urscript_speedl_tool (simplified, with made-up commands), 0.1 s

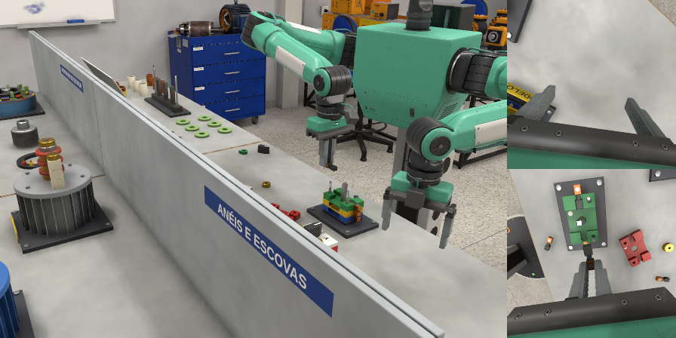R 191 474 1130, 0 100 0, -81 0 -58, 11. L 338 519 851, 0 100 0, 82 0 -58, 110. Base. Camera 622, 0 40 91, 100 -1 0

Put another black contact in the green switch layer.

right: speedl(in_tool([0.011, -0.025, 0.138, 0.03, 0.00, 0.11]), a=5)
right: rq_move(255)
left: speedl(in_tool([-0.004, -0.004, 0.000, 0.00, 0.00, 0.00]), a=5)
left: rq_move(0)
set_base([0.000, 0.000, 0.00])
